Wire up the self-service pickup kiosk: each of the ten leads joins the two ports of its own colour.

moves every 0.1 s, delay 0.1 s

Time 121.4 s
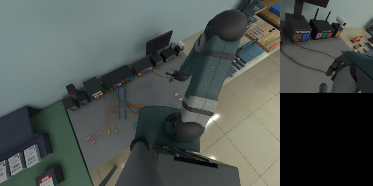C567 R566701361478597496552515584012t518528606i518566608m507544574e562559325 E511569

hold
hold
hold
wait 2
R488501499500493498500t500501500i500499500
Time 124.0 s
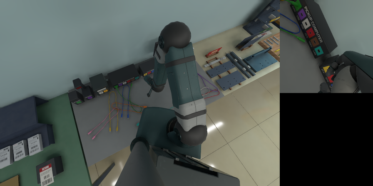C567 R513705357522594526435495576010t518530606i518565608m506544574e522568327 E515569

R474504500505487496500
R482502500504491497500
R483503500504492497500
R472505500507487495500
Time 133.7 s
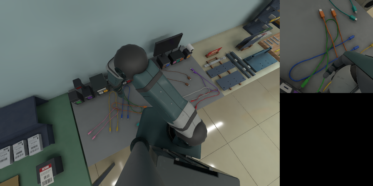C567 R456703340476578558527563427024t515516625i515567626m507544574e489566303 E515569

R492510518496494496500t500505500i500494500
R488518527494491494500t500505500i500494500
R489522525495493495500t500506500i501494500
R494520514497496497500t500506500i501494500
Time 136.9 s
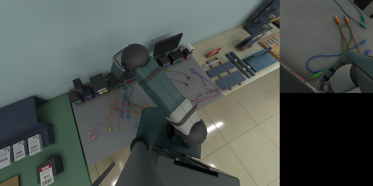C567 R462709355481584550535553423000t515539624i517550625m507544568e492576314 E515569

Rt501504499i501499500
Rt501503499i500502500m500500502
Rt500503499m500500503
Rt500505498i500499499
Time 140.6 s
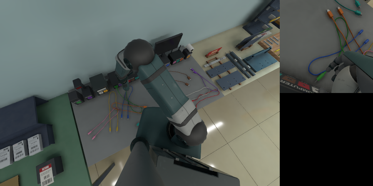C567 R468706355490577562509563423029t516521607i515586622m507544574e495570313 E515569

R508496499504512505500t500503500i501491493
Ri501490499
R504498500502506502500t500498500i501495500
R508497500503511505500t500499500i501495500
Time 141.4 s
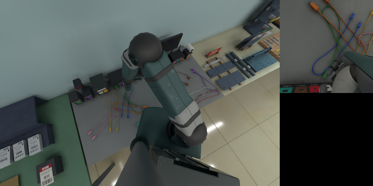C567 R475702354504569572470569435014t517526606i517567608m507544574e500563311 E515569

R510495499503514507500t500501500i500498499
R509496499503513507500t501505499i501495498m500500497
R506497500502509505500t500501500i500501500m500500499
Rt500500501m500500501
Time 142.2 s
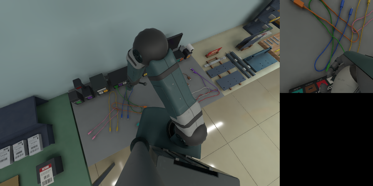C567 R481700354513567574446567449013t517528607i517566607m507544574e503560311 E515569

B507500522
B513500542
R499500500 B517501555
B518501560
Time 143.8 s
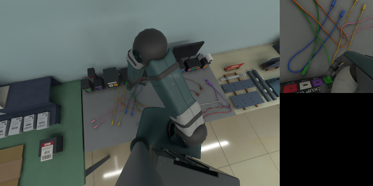C567 R481701355514566574442566452013t517528606i517567607m507544574e503561311 E515569

R504509502503514510500
R504510501504515512500
R505510500504515513500
R505508499503513511500
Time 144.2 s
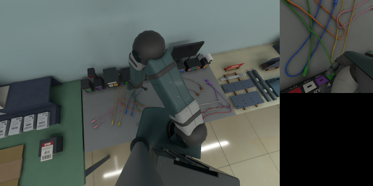C567 R483704355520565573425558469013t517528606i517567607m507544574e502564314 E515569

R504506498502510509500
R502503498502506506500
R501502499502504504500
R502503500502507507500
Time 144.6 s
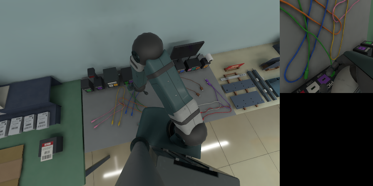C567 R484706355521565573415549481013t517528606i517567607m507544574e502568317 E515569

R504506501503512512500
R504506504503516517500
R504505506503516518500
R503503506503512514500
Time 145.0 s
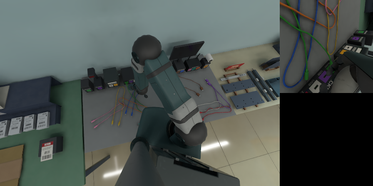C567 R485709356522567571406533499013t517528606i517567607m507544574e501572319 E515569

R502502504502508509500
R501501504501506507500
R501502504501506507500
R502505506502508511500
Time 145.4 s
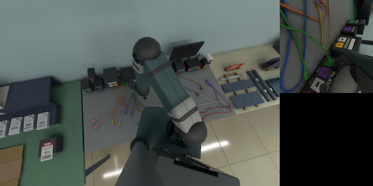C567 R486710358522568570403520511013t517528606i517567607m507544574e502577322 E515569

R502508508503511515500
R502511507503509513500
R502513505502506508500
R501513502501503504500
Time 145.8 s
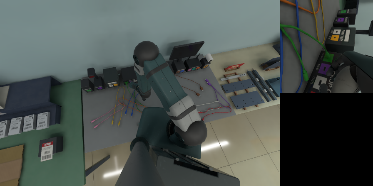C567 R487713360518569570403502523013t517528606i517567607m507544574e502584326 E515569

R500512500
R500507500500500500500
hold
hold
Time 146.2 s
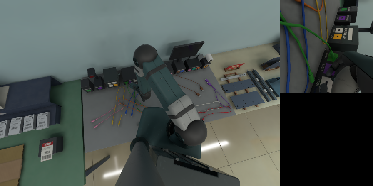C567 R487717361518569570403500525013t517528606i517567607m507544574e501590328 E515569

hold
R498501500
R497502500
R496503501500499500500
R496505501
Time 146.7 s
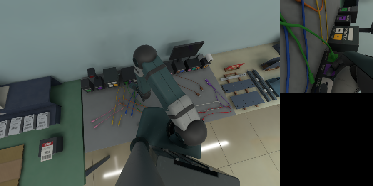C567 R486718361518569570403500525013t517528606i517567607m507544574e501590328 E515569

R496509501
R496512500
R498513500
R499513500500500500500
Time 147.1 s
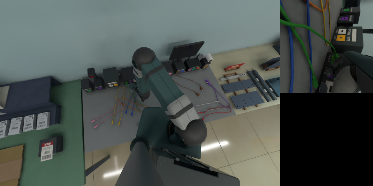C567 R485721361517569570403500524013t517528606i517567607m507544574e500593328 E515569

R500512500
R500511500
R500506500
hold
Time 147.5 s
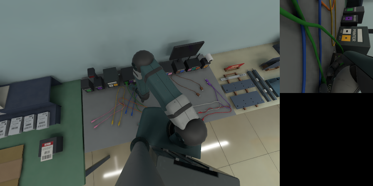C567 R485726362517569570403500524012t516528606i517567607m507544574e499599329 E515569

R499502500t501504500i500496500
hold
Rt502502501i501495501
Rt502499500i501495500
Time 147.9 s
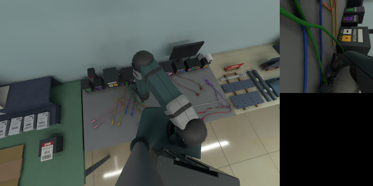C567 R484726361517570570403500524009t515529606i518563608m507544574e499599329 E515569

Ri501495500
Ri500495500
Ri500495500
Ri501495500
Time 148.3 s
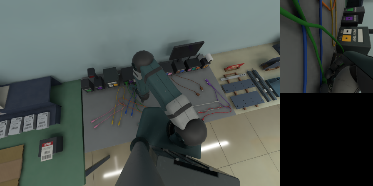C567 R484726362517570570403500524007t516528606i518557608m507544574e499599329 E515569

Ri501495500
Ri501495500
Ri500495499
Ri500495499
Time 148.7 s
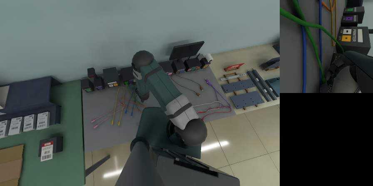C567 R484726362517570570403500524005t516528606i519552608m507544574e499599329 E515569

Rt502502500i500498499
Rt502506499i501495497m500500498
Rt502510497i502492494m500500497
Rt502511496i502490493m500500497
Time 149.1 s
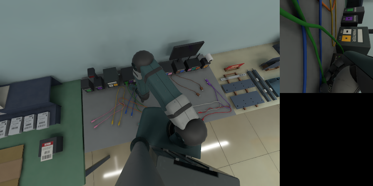C567 R484726361517570570403500524003t516529606i519551608m507544574e499599329 E515569

Ri503488492m500500497
Rt503510494i503487491m500500497
Ri503486491m500500497
hold
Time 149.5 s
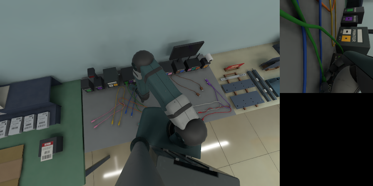C567 R484726361517570570403500524001t516532607i519553609m507544569e499599329 E515569

Rm500500497
R500502501t503512493i504484489m500500497
R500496501t503513492i504483488m500500497
R498489500m500500497
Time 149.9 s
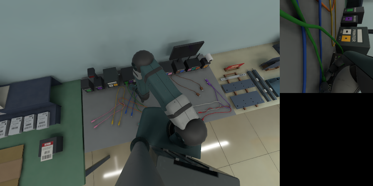C567 R484726361517570570403500523001t516532608i519553610m507544566e499599329 E515569

R492480497500498501500t502514491m500501498
R484474492501497502500t501510494i503487491m500501498
R472473485501494504500t500506495i502490493
R461474480501492505500
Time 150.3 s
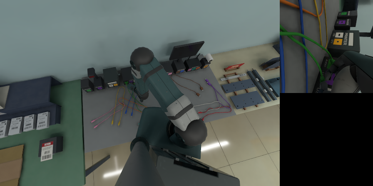C567 R480717359513570571402498520001t518532608i519552610m507545563e498592326 E515569

R454476477501490505500
R454479476501490505500
R466486482500493504500
R478492489500496503500
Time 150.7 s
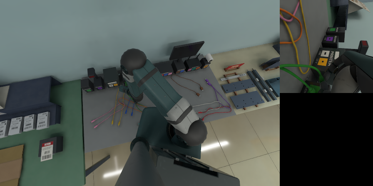C567 R462708350499569572401491508001t518533608i520553610m507545562e490584317 E515569

R484494491500497503500
R480492490500496503500
R469488484500494504500
R458484480500492505500
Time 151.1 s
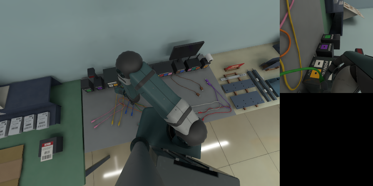C567 R453705346493569572401487503001t518533608i520553610m507545562e486582312 E515569

R451482478499491506500
R451482480499492505500
R462487487499494504500
R476493494
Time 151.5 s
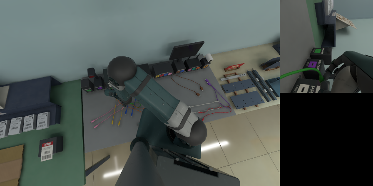C567 R434698339480568570402481492001t518533608i520553610m507545562e481577303 E515569

R487497500
R489501500499499500500
R475507497499497502500
R459513493499496503500
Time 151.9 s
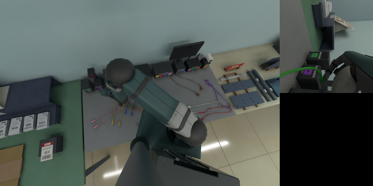C567 R428697338478569569403479490001t518533608i520553610m507545562e480577300 E515569

R450517488499494504500t501506496
R451517485498494504500t501507495i501488492
R469511488t501509494i501487491
R486505493499498502500t501510493i502486490
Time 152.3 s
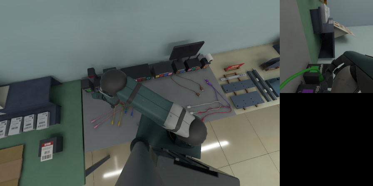C567 R408704334470569566405474484001t518533608i520552610m507545562e473586296 E515569

R485505493499498503500t501509494i502487491
R474510491499497503500t501506495i502490493
R461516489499496504500
R455520490499496504500
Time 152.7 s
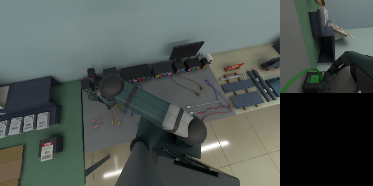C567 R400707331466568565406471481001t519533608i519552609m507545562e470592294 E515569

R462520498498498504500t500507495i502489493
R474517506t500508495i503488492
R486514512499501501500t500510494i503487491
R493511513500501501500t501511493i503485490
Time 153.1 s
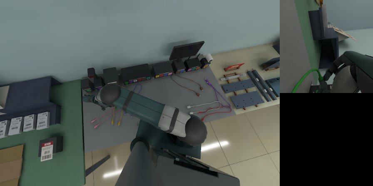C567 R386715332462568563408467480001t519533608i519552609m507545562e467605292 E515569

R498506508t501510493i503486490
Rt500506495i502490493
R500499500500500500500
hold
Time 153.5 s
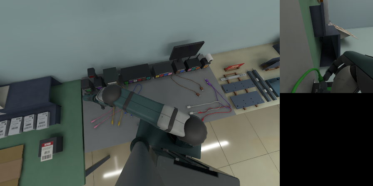C567 R385717335462568563408466481001t519533608i519552610m507545562e467610293 E515569

hold
hold
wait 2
R500499501499499494500
R499499502499498487500
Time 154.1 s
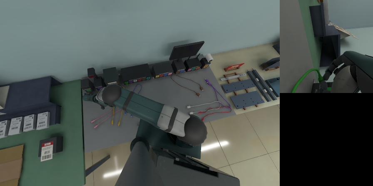C567 R384717335462568563408466481001t519533608i520552610m507545562e467610293 E515569

R498498503498498484500
R499498503498498484500
R499498503498497485500t500508494i502488491
R499498502498497486500t500506495i502489492
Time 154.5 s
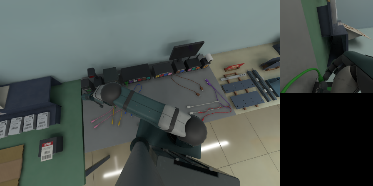C567 R384717335475575561403485479001t519533608i520552610m507545562e467604293 E515569

R499498501498498491500t500505496i502490493
R500499500499499496500
hold
hold
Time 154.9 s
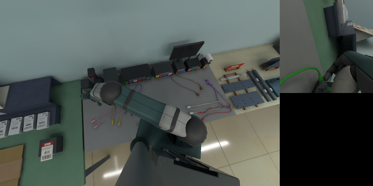C567 R384717336484579559403497476001t519533608i519552609m507545562e468602293 E515569

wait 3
R500500501500500498500
R500500501500499496500
R499500501500499495500
R499500501500499495500
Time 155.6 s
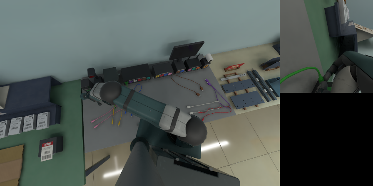C567 R384717336485580559403500476001t519533608i519552609m507545562e468602293 E515569

R499500502500499495500
R499500502500499495500
R499500501499499495500
R499500501499499495500
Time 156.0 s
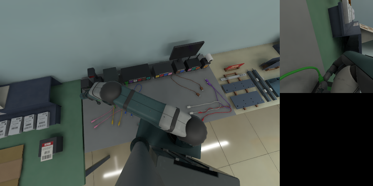C567 R384717337490581558404507474001t519533608i519552609m507545562e468603293 E515569

R499499502500499497500
R500499503
R500500503
R499500503
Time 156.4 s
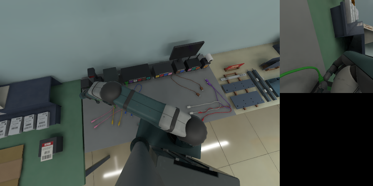C567 R384717337493581558404511472001t519533608i519552609m507545562e468603293 E515569

R500499503
R501499502500501500500
R500500501
R498502501500500500500
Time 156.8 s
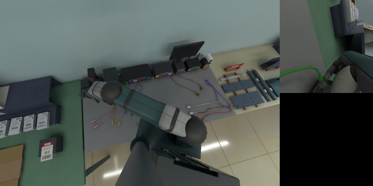C567 R384717339493581558404511473001t519533608i519552609m507545562e468604294 E515569

R499501501
R500500502
R500499503
R500500503500501500500
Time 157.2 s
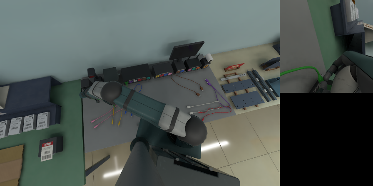C567 R383717339493581558404511473001t519533608i519552609m507545562e468604294 E515569

hold
R500499501t498506496i502489493
Rt499507495i503488492
Rt499509494i503487490
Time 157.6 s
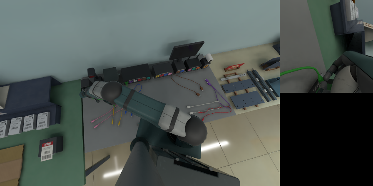C567 R383717340493582558404511474001t519533608i519552609m507545562e468605294 E515569

Rt499505496i502490493
Rt499506495i502489492
R499500501t499507495i503488492
R499500502
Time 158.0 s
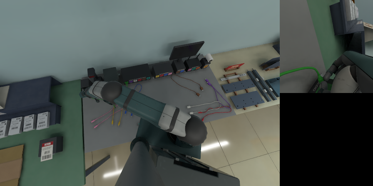C567 R383717340493582558404511474001t519533608i519552609m507545562e468605294 E515569

R499500503t499508494i502487490
R499499504t499510493i503486489
R498499505t500512492i504484488
R498500506500501500500t500514491i504482486
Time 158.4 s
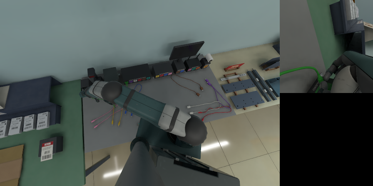C567 R383717341494581558404511474001t519533608i519552609m507545562e468605295 E515569

R498501507t500516490i504481485
R498500508t500518488i505480483
R498501508
R498503507500501500500t501517489i503485488
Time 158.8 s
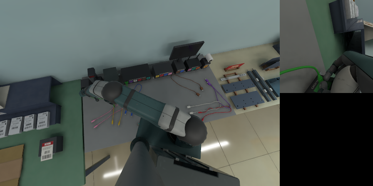C567 R382716343494581558404511475000t519535606i520547606m507545562e468606296 E515569

Rt501514492i502490492
R500502502t501515492i502489492
Rt502516491i503488491
hold
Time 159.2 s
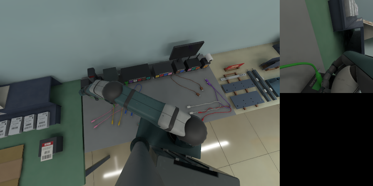C567 R382717344494581558404511475000t518537605i520547606m507545562e468607296 E515569

Rt501515492i502489491
R501502501t501513493i502490493
R501502500i502491493
Rt501508496i501497496m500500502
Rt500500501i499507500m500499505
Rt500495502i498514502m499499510
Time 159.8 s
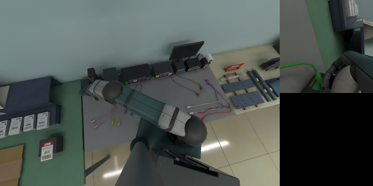C567 R382716344494581558404511475000t518537605i520547606m507545563e468607296 E515569

Rt500493502i498513502m500499507
Rt500492503
Rt500493502m500500503
Rm500500504
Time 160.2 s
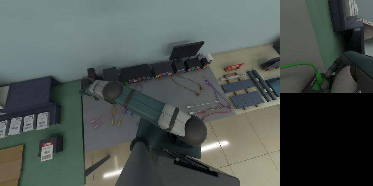C567 R382717344494581558404511475005t518533606i518561607m507543571e468607296 E515569

R501501498500500500500t500500499m499501504
R506504489500499500500m499501504
R510507481500498500500t500502500m500501501
R509505484m500500499
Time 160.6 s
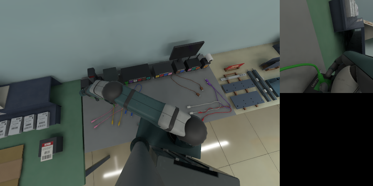C567 R383718342494581558404511475008t518530606i518563607m506544575e468606295 E515569

R504502493
hold
Rt500505500i501495501
hold
